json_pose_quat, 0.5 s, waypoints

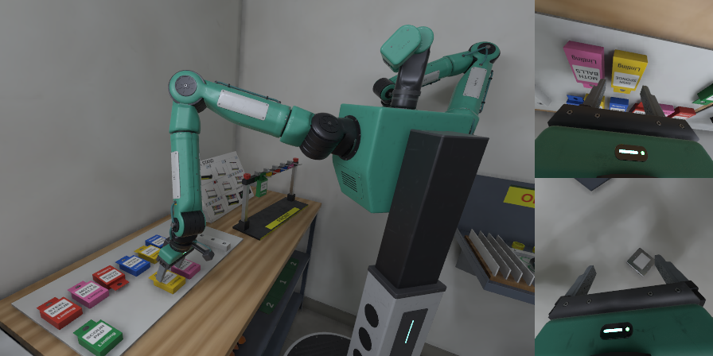R 362 -285 551, 25 -78 -58, 25 63 -74, 110. L 95 691 59, 24 30 -92, -78 63 0, 64. Base. Camera -608 604 608, 91 -27 -31, -25 -96 9
{"right": {"position": [0.362, -0.285, 0.551], "rotation": [0.171, 0.060, 0.886, -0.428], "gripper": 0.110}, "left": {"position": [0.095, 0.691, 0.059], "rotation": [0.177, -0.421, 0.885, 0.086], "gripper": 0.064}, "base": [0.000, 0.000, 0.000]}

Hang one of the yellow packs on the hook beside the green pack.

{"right": {"position": [0.362, -0.284, 0.552], "rotation": [0.172, 0.061, 0.885, -0.428]}, "left": {"position": [0.092, 0.691, 0.025], "rotation": [0.182, -0.422, 0.884, 0.083]}}
